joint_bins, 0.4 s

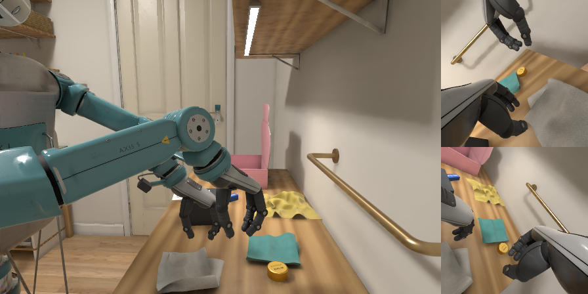R joints 73 20 -59 76 50 -67 16, 640 -79 133, 0 0 -100, 86 51 0, 21, tips 15 29 125, 21 64 126, 4 65 125. L joints 71 17 -81 93 26 -83 79, 551 32 59, 1 1 -100, -100 -6 -1, 32, tips 15 -24 124, 21 -70 125, 4 -70 125. Torso joints 261. Base. Camera 637 -543 378, -7 98 -19, 100 7 0

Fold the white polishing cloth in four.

128 128 128 128 128 128 128 54 128 128 128 128 128 128 128 128 128 119 122 124 107 118 146 127 85 128 128 128 128 128 128 128 128 128 128 128 128 128
